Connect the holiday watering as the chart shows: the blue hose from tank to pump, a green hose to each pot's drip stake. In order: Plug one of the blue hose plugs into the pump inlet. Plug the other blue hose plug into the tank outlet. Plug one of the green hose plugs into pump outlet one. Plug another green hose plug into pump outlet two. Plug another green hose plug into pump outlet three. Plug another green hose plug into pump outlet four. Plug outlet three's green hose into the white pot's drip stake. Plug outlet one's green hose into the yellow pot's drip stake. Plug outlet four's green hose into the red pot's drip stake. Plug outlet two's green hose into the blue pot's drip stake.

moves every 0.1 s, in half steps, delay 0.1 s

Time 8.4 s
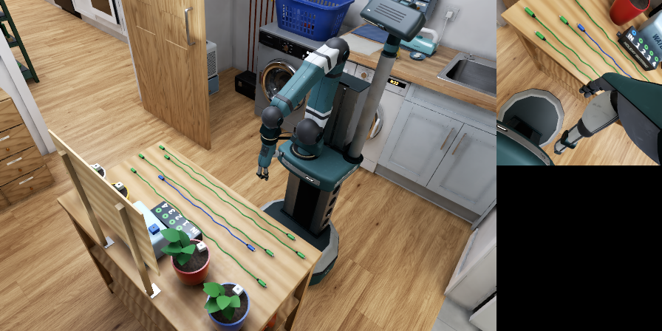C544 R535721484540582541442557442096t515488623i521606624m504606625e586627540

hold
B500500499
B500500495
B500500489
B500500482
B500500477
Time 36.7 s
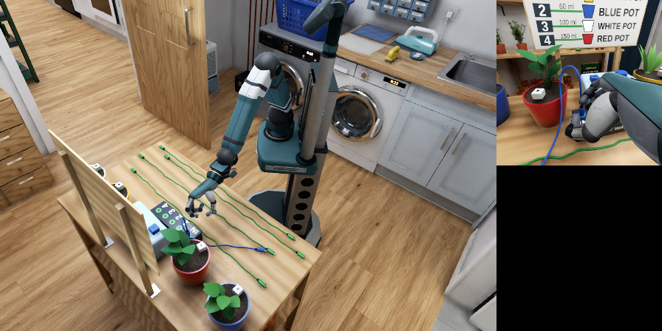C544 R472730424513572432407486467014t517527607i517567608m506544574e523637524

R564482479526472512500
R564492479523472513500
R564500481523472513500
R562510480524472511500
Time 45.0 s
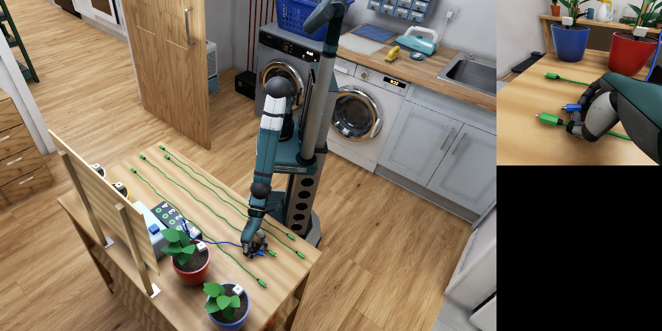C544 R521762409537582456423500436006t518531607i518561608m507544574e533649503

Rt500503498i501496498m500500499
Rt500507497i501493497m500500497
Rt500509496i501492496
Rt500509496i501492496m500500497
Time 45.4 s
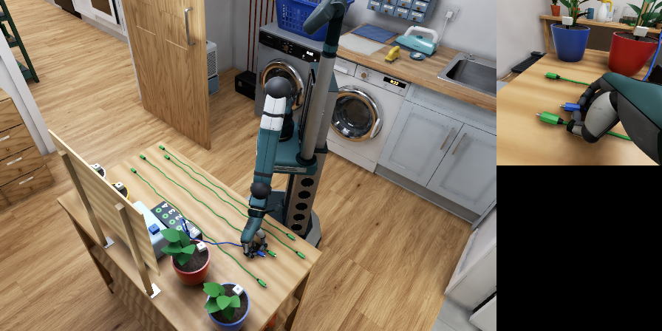C544 R521762409537582456423501436004t518532606i519558607m507544572e533649502

Rt500509496i501493497m500500497
Rm500500497
Rt500509496m500500497
hold
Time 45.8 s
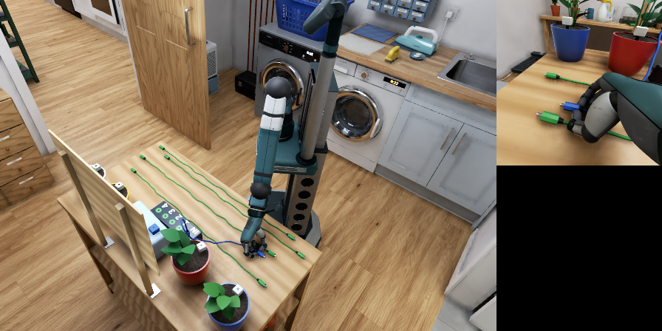C544 R521762409537582456423500436002t518533606i518558607m507544569e533649502

Rt500505498i501497498m499500500
Rt499498499i499504500m500500502
Rt499493501i499509500m500501504
Rt499492501i499510501m500501504
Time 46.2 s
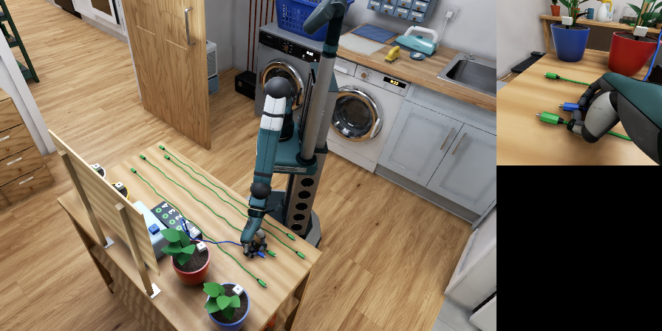C544 R521762409537582456423500436004t518533606i518560607m506544569e533649502

Rt498493501m500501503
Rt498494500i499502500m500499503
hold
hold
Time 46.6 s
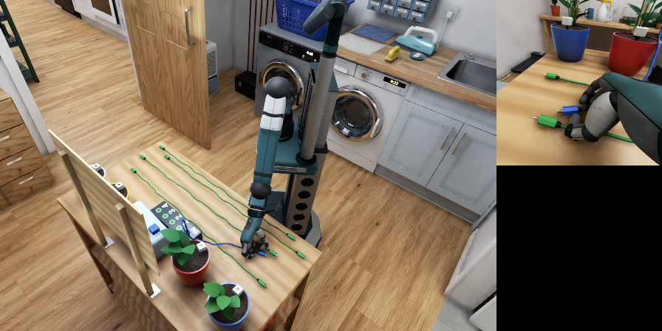C544 R521762409537582456423501436015t518526606i517568608m506544573e533649502

R500500500
Rt498499501
hold
R500500500t499500501
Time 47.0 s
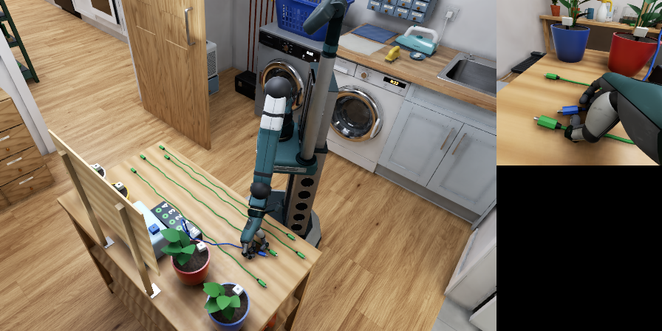C544 R521761409537582456423501436016t517524606i517568608m506543574e533648503

R501500498
R503500497
R505502495
R504502493t500501500
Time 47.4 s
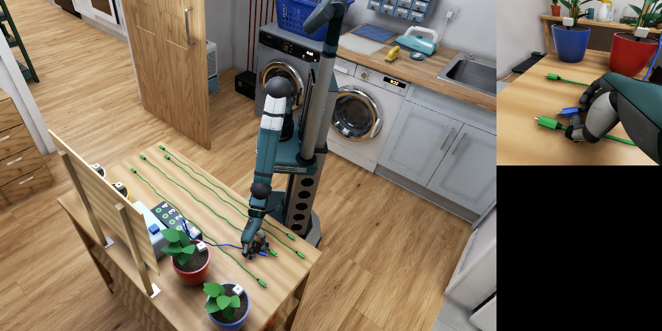C544 R521761408537582456423501436016t516525607i517568608m506543574e533649502

R503502497499498502500
R501504498
hold
R498504499t501501500
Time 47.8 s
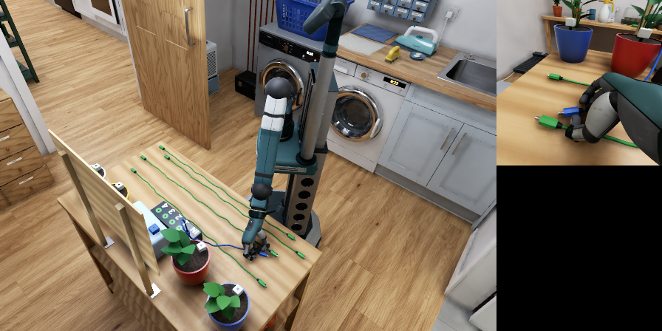C544 R522761408537582457424500435015t516525606i517568608m506543574e533649502

Rt501505500i500495500
Ri501495500
Ri501495500
Ri500495500
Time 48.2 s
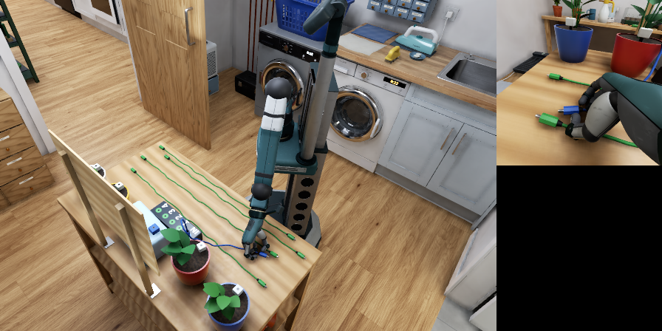C544 R522761408537582457424500435010t518528607i518564608m506543574e533649502

Rt500503500i500495500
Rt500503500i501495500
Rt500504500i501495500
Rt499505499i500495500
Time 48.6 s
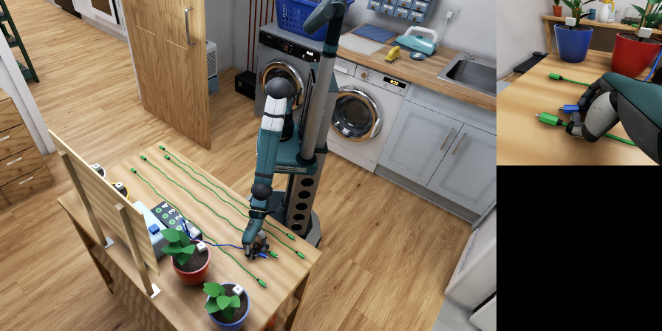C544 R522762408537582457424500435005t518530607i519558608m506543574e533649502

Rt499502499i500498499
Rt500506497i501495497m500500498
Rt500509495i502492495m500500497
Rt500510495i502491495m500500497
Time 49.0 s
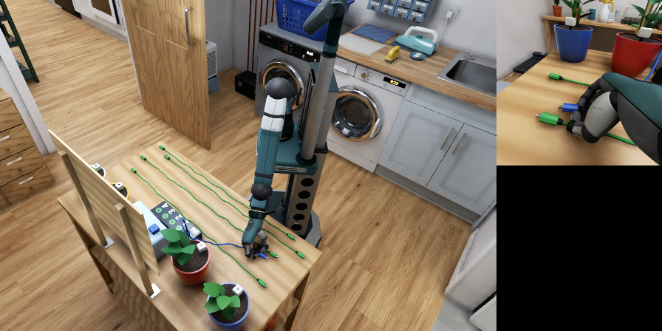C544 R522762408537582457424500435003t519532607i519556608m507543573e533649502

Rm500500497
Rm500500497
Rm500500497
Rm500500497
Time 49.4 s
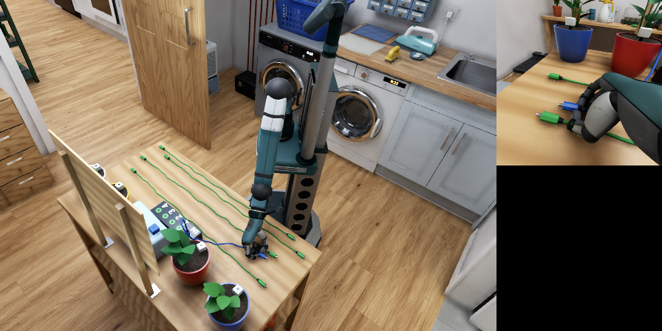C544 R522762408537582457424500435002t519533607i519556608m507543569e533649502

hold
Rm500500498
Rt499505498i500495497m500500501
Rt499499500i499504499m500500505
Rt498494500i498510499m500500506
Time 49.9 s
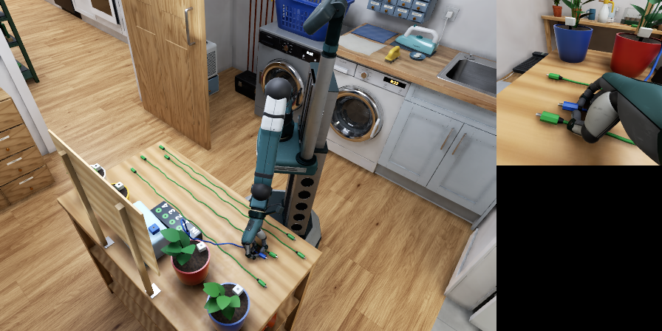C544 R522762408537582457424500435002t519533607i519557608m507543567e533649502

Rt498492501i498511500m500500506
Rt499492501m500500502
Rt499494500m500500502
Rt498496500
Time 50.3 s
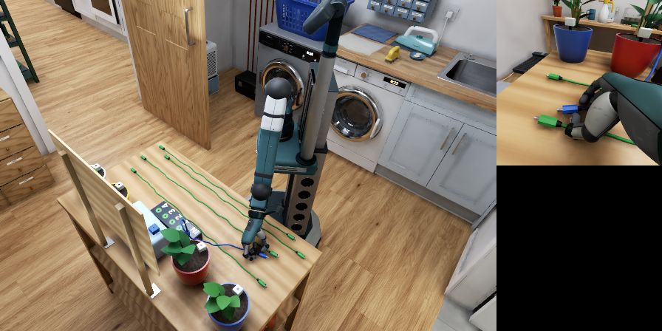C544 R522762408537582457424500435013t518527607i517567608m507543573e533649502

Rt498497500
R500500500
Ri500499500
R499500502
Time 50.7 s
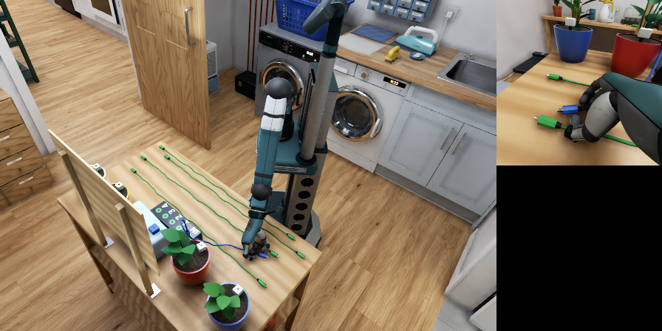C544 R522761407537582457424500435016t517525606i517568608m507543574e533649502

Rt499499501
R503500497t499500501
R506500493
R507500491t499501500
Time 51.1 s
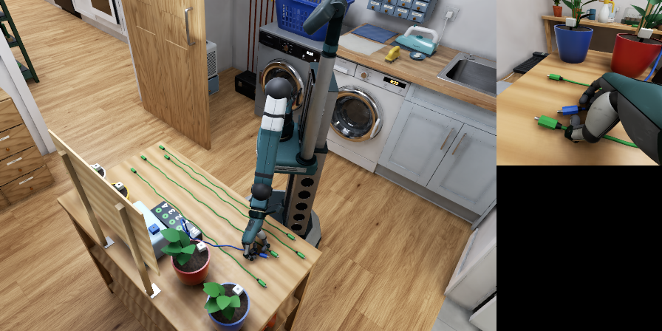C544 R522761407537582457424500435016t517524607i517567608m507543574e533649502

R507502491500498500500
R504504495t500501500
R501504498
R498504499t501501500
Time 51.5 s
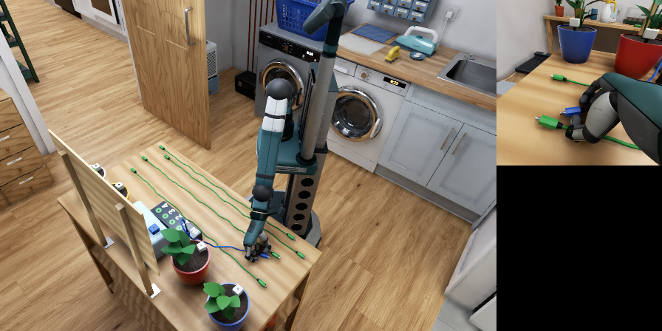C544 R524761406538582457425500434015t516525606i517567608m507543574e534649501

Rt501505500i500495500
Rt501505500
Ri501495500
Ri501495500
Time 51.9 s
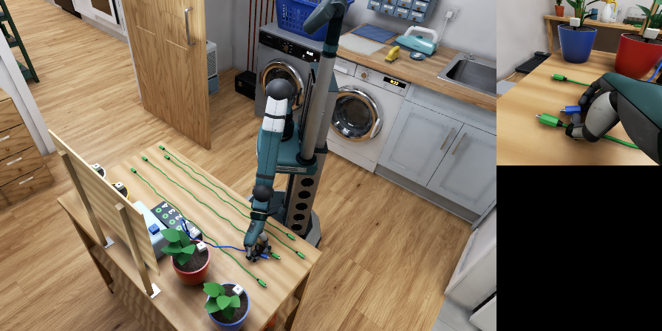C544 R524761406538582457425501434010t517528607i518563608m507543574e534650501

Rt500503500i500495500
Rt500499500i501495500
Ri500495500
Rt500504498i501497498
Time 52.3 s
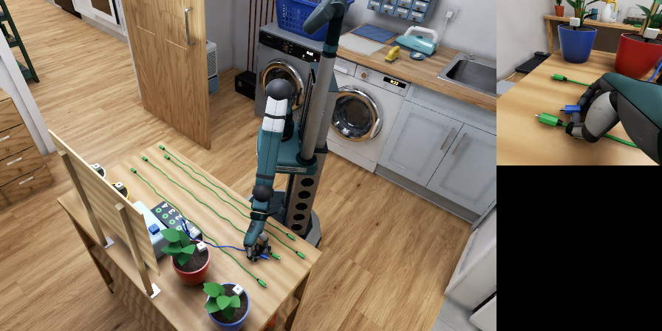C544 R524762406538582457425500434007t518529607i518558608m507543574e534650501

Rt500508497i501495496m500500497
Rt500511496i501493495
Rm500500497
Rt500509496m500500497
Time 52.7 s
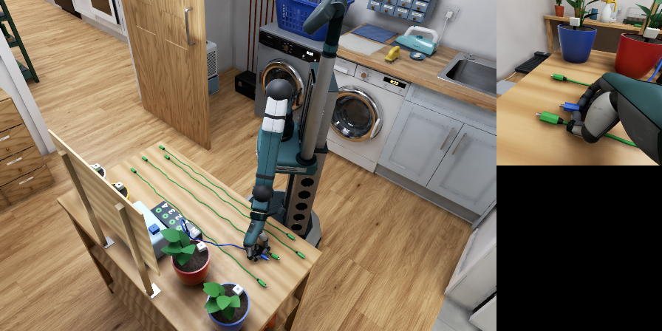C544 R524762406538582457425500434003t518532606i519557607m507543572e534650501

Ri501492497m500500497
Rm500500497
Rm500500497
hold
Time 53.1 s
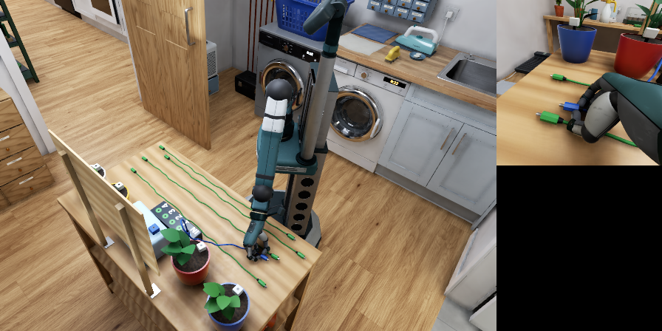C544 R523762406538582457425500434002t519533607i519557607m507543568e534650501

R500500492t500509495i502491496m500500497
R500496477
R499496466t500508496i502492497m500501497
R499500466t499505497i500494498
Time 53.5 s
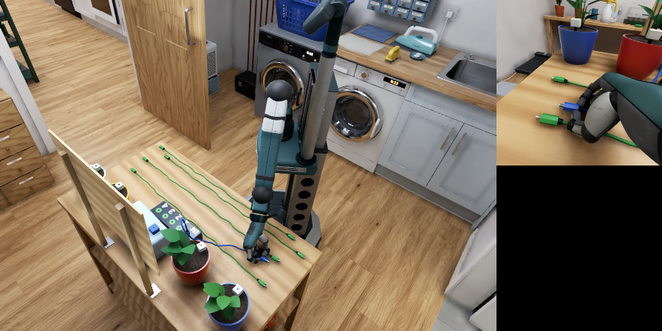C544 R523761403538582457425500434002t519533607i519557608m507543565e534650500

R498504477t499504497i500496498m500501500
Rt499500500i499502499m500499505
R499502498t499495499i499509499m499501507
Rt499493500i499511499m499501508
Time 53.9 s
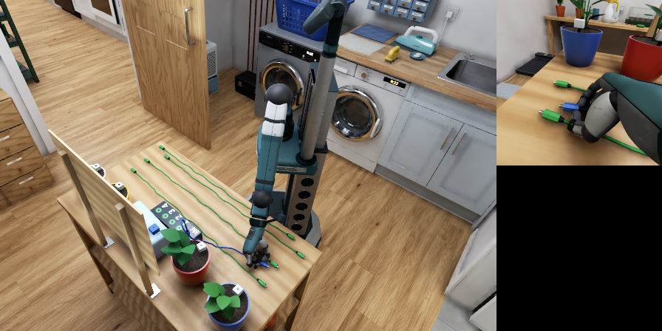C544 R523762399538582457425501434003t518533607i518559608m507544566e534653498

Rt499492501i499510500m500500506
Rt499493500i499504500m500499504
hold
R500502500t499496499
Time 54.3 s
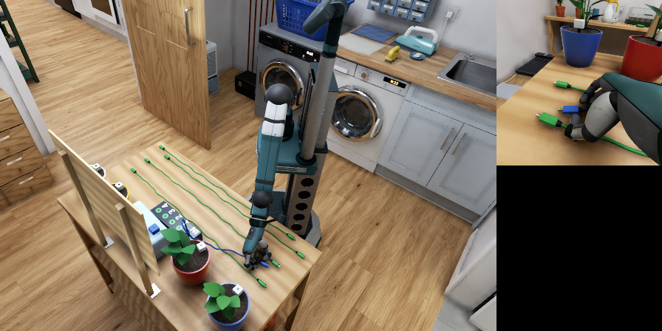C544 R523761399538582457425501434015t518526607i517569607m506544573e534653498

R500492500
R499476502t499498501
R492466506499500502500i500499500
R479466515503500505500t500503500i501497499m500500499
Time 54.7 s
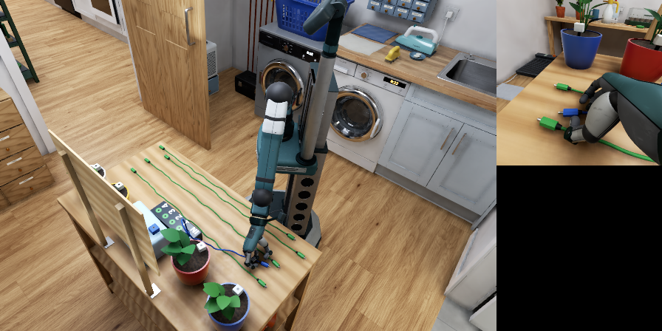C544 R523758399538582457425501434019t517522606i517569607m506544574e534652499

R474474519505500505500t500501500i500499500m500500501
R476482518505500504500t500503499i500497499m500500499
R484490512503500503500t501503500i500500501m500500501
R492494506t500503500i500498500m500500499
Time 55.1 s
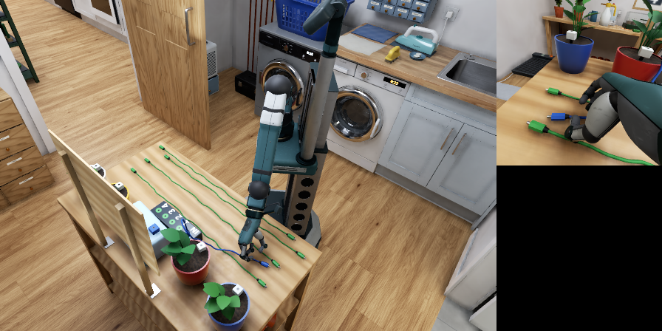C544 R519754402536584460425500434016t517524606i517567607m506543574e533647504

Ri500501501m500500501
Rt500501500
hold
R503502497503496503500
R510502493508488509500
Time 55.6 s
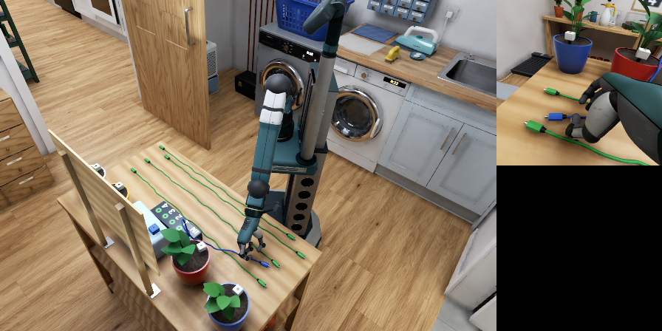C544 R518753403535585460425500434013t517527606i517567608m506543574e533647504

R518504488513480514500
R523506486515476515500
R523514486513480512500
R520524487508486509500
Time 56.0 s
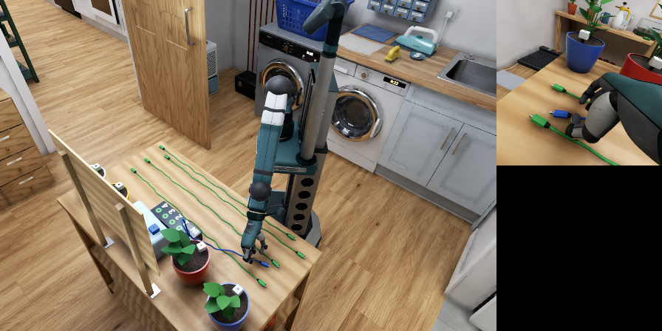C544 R521754401532590471434500425013t517527606i517567608m506543574e534648503

R515530490505490505500
R512526493
R510520495
R507514496
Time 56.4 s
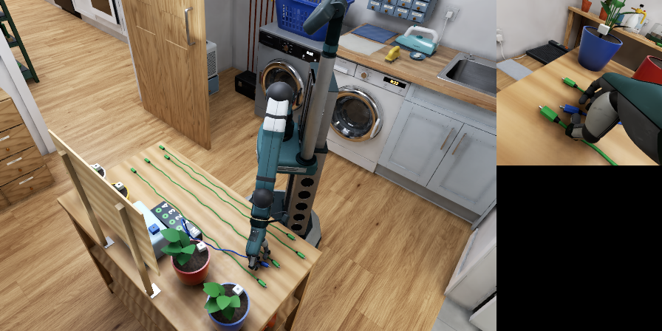C544 R524759399530593478440500420013t517527606i517567608m506543574e534652499

R504508499500500500500
R502504501
Rt500505501i500495500
hold
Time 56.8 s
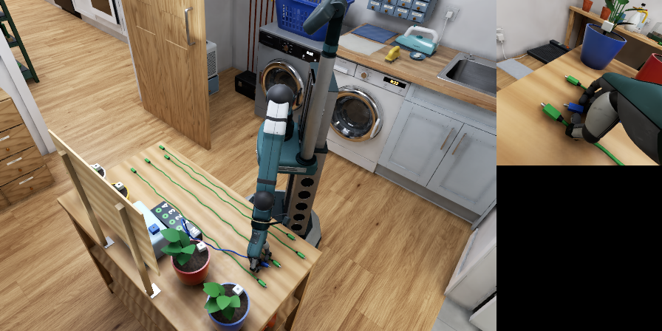C544 R525762398530593478440500420013t517527606i517567608m506543574e535653498

Rt501504500i501495500
Ri501495500
Rt500502500i500495500
Rt500502500i500495500
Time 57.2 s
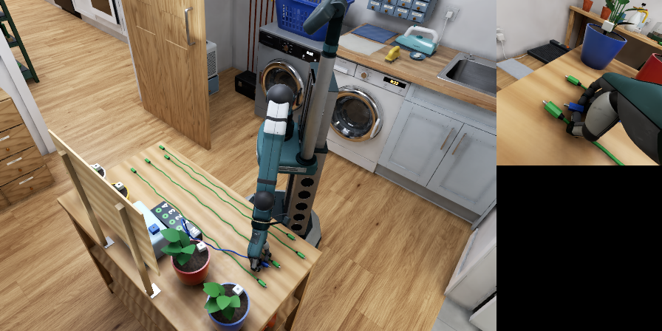C544 R525762398530593478440500420007t517531607i518562608m506543574e535653498

Ri500499500
Rt500503498i501496498m500500499
Rt500507497i501493496m500500497
Rt501509496i502490495
